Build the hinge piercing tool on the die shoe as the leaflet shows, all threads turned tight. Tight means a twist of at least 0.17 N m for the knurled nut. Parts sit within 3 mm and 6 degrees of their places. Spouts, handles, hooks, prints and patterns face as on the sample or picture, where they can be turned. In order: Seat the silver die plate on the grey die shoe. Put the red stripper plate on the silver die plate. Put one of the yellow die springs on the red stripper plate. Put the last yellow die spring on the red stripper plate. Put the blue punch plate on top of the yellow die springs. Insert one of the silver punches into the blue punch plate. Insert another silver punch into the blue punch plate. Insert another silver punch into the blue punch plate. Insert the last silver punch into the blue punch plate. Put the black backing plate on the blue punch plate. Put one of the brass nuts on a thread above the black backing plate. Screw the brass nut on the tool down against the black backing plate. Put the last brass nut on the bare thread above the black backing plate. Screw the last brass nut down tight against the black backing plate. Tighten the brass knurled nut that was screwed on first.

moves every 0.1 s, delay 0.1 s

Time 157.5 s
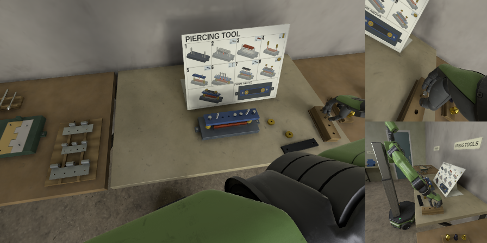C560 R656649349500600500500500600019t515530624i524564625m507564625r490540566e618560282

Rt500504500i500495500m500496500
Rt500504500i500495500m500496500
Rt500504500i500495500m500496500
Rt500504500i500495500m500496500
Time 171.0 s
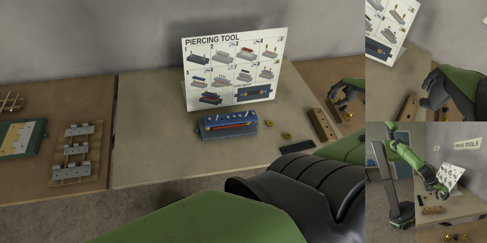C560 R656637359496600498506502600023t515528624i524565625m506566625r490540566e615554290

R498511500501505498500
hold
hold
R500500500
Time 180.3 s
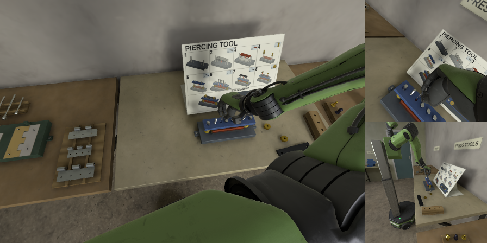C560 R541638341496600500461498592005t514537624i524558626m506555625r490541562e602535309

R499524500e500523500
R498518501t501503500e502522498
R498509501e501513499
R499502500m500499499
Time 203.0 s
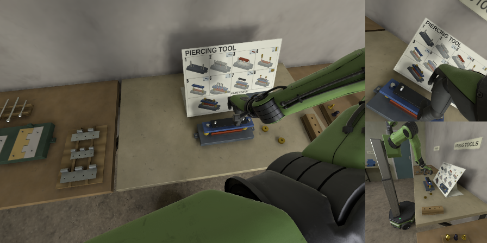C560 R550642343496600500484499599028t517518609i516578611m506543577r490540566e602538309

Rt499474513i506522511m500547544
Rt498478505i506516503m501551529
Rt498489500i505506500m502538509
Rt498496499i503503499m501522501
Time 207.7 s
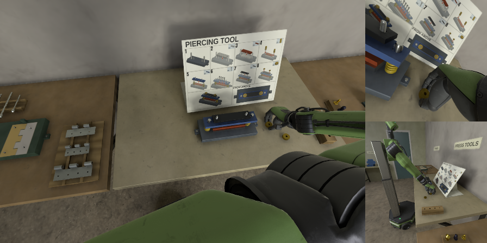C560 R599666347500600500500500600023t515526625i523565625m506564626r490540566e618560281

Rt500509498i500498499m500495498r500500497
Rt500506499m500497499
Rt500506499i500497499m500496499r500500497
Rr500500497
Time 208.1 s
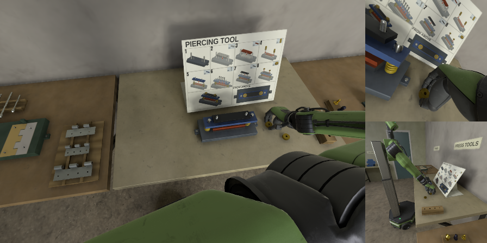C560 R599666347500600500500500600022t515527624i524565625m506563625r490540564e618560281

Rt501507499
Rr500500497
Rr500501498
R500497500t500507498i499497499r500501498
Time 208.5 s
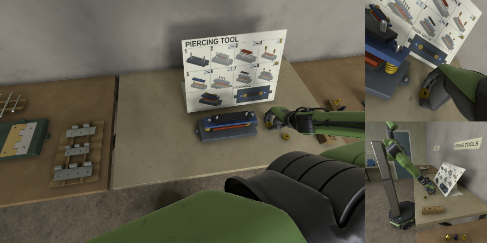C560 R599666347500600500500500600021t516527625i524565625m506563626r490540560e618560281

R500490500e500490501
R500482500i499496499m500496498r500501498e500481501
R499477499e500477502
R499478499t501508498r500501499e500478500
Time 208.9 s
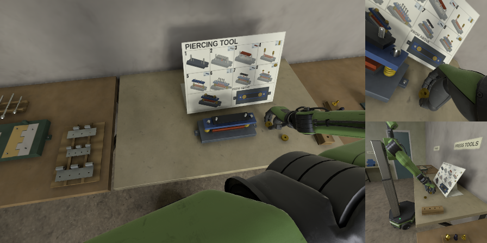C560 R599666347500600500500500600021t515528624i524565625m506563626r490542558e618560281

R500484499t501509498r500501499e500484500
Re500493500
R500499500
hold
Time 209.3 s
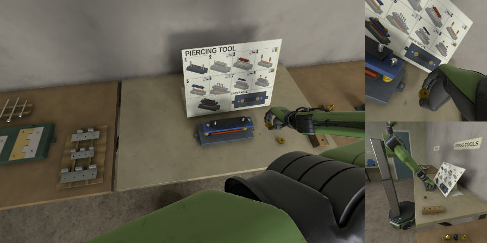C560 R599666347500600500500500600021t516528624i524565625m506563625r490543557e618560281

hold
hold
B498500502
R500499500 B489500512
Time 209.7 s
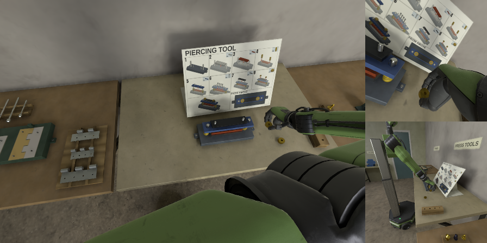C560 R599666347500600500500500600021t516528624i524565625m506563625r490543556e618560281

B474499528
R500498498 B461498543
B458498546
B465499537
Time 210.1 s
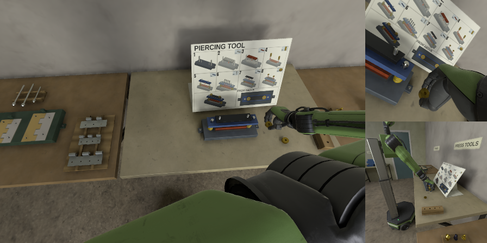C559 R599666348500600500500500600021t516528624i524565625m506563625r490543556e618560282

B480500520
hold
hold
hold
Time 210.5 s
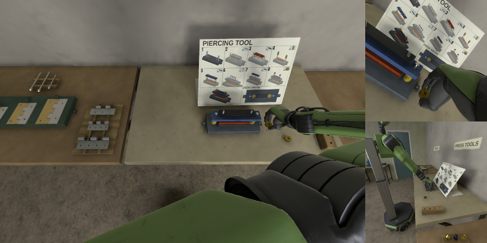C560 R599666347500600500500500600021t516528624i524565625m506563625r490543556e618560281

hold
hold
hold
hold
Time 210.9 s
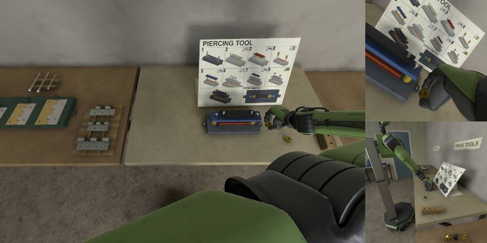C559 R599666348500600500500500600021t516528624i524565625m506563625r490543556e618560282

R500500501
hold
hold
R500498500500502499500
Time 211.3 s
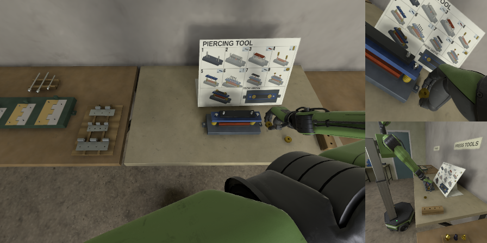C560 R599666347500600500500500600021t516528624i524565625m506563625r490543556e618560281

R499496501500505497500
R498494501500508495500
R497491501502510493500
R496487501504512491500
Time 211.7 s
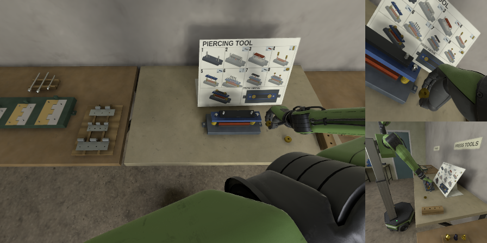C560 R599664348507600501511498599021t516528624i524565625m506563625r490543556e617557285

R496482500506513490500
R496478500507513490500
R495475500508511490500
R488470501509508490500e496493510
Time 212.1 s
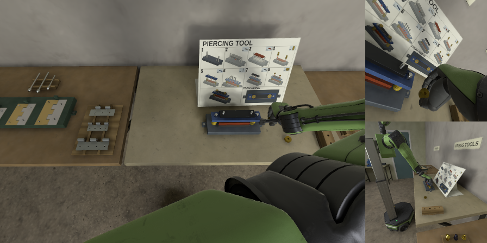C560 R598656348520598507526488596021t516528624i524565625m506563625r490543556e616554289

R481465502508504491500e503506492
R469469505505497496500e506513485
R462478506502491502500e504511490
R466487506500489504500e492482521
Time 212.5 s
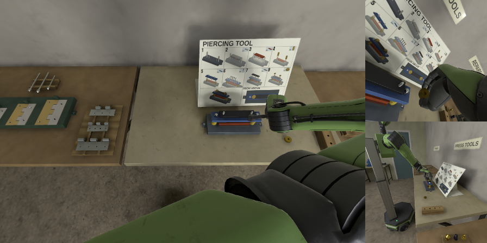C560 R588644350528595516526476594021t516528624i524565625m506563625r490543556e616556288

R472494505499491504500e486470532
R475498503498492504500e490481522
R476499501497491505500e495492508
R474498501496488506500e496492508
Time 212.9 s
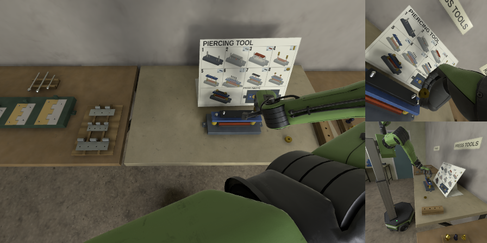C560 R575641351519597518513480597021t516528624i524565625m506563625r490543556e613548296

R469497502496486507500e493488512
R467498504495485507500
R467500505493484506500
R468500504492484505500
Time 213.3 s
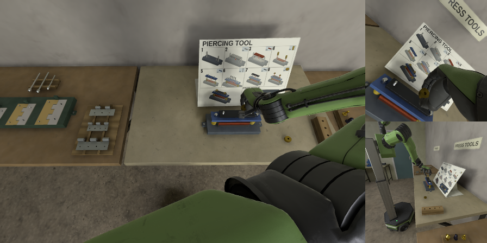C560 R561640352506599513492488599021t516528624i524565625m506563625r490543556e607541303

R468498502492485504500
R469497502492488503500
R473496503493491502500
R480497503495495501500
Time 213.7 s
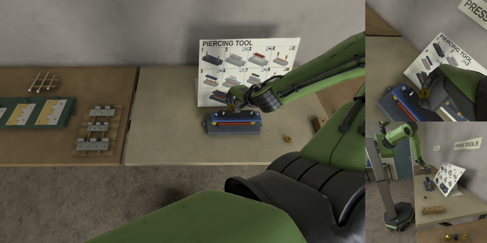C560 R548640353500600502475498597021t516528624i524565625m506563625r490543556e594531316

R488499502497498500500
hold
hold
hold
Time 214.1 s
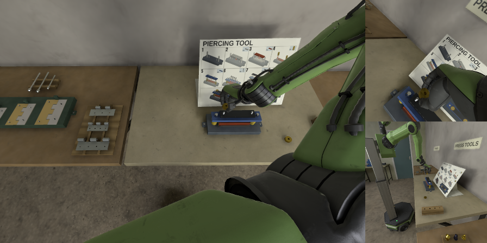C560 R546640353500600500473501596021t516528624i524565625m506563625r490543556e589528320

R500499500
R499500500
R499505500e500506500
R500513500e501514499
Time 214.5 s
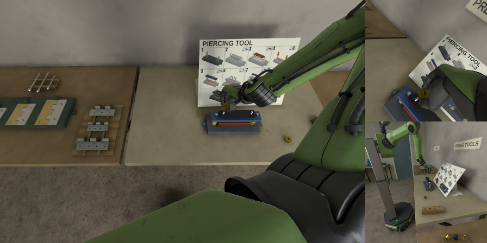C560 R545640353500600500473500596021t516528624i524565625m506563625r490543556e589528320

R500520500e499520501
R500522500e499521501
R499519500e501520499
R499510500e501512499
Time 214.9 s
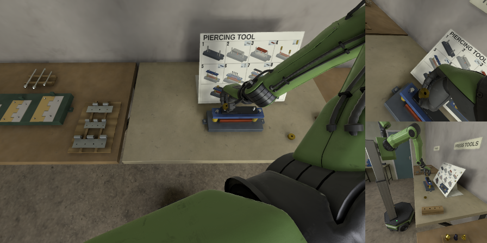C560 R546640353500600500473501596021t516528624i524565625m506563625r490543556e588527320

Re500504500
hold
hold
hold
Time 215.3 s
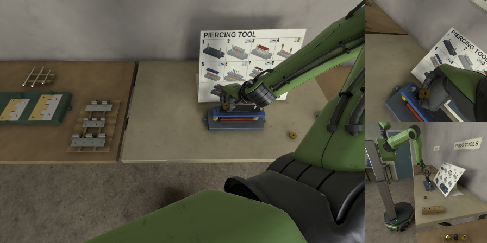C560 R545639354500600500473500596021t516528624i524565625m506563625r490543556e589528320

Rt500506499i500498500m500497500
Rt500501500i500499500m500499500
Rt500499500i500501500m500501500
Rt500498500i500502500m500502500
Rt500497500i500504500m500504500
Rt500495500i500506500m500507500r500500501
Rt500494500i500506500m500509500r500498505
Rr500499505
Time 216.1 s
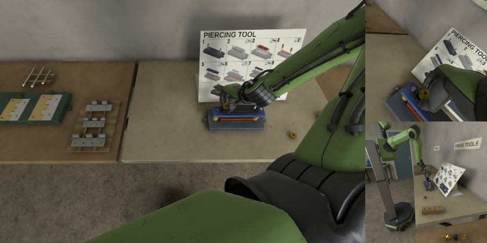C560 R545639353500600500473500596032t515523624i524570625m506569626r490543557e589528320

R500500500i500503500r500499505
Rr500499505
hold
Rr500499503
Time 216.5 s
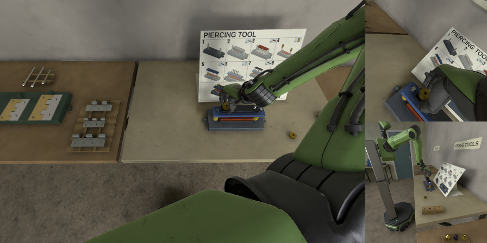C560 R545640353500600500473500596039t515520624i524574625m506574626r490541564e589528320

hold
hold
R498498505
R495497509
R492498508500501500500
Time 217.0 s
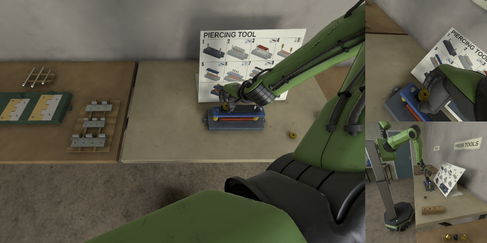C560 R544639355500600500473500596040t515519624i524574625m506574626r490540566e586527321

R489499504
R488500505500501500500t501503500
R489500507500501500500t501504500
R492500510500501500500t501505500
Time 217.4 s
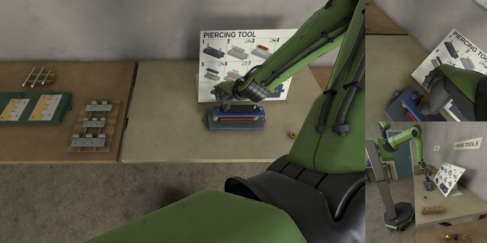C559 R541639357501600499475501597044t515515625i524574625m506574626r490540566e579525325

R496500513500501500500t500506499
R500500513t500507499
R504500512t498506499
R508500510
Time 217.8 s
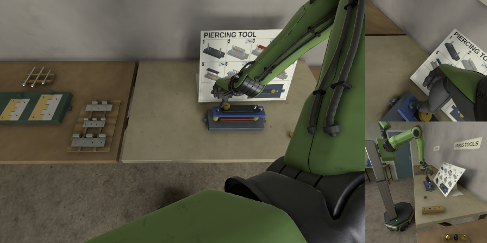C560 R539639362501600499476502597039t518520624i524574625m506574626r490540566e573523328

R511500508t496502500
R513500504t495500500
R513500500500499500500t495498500
R512500496501498500500t496496500
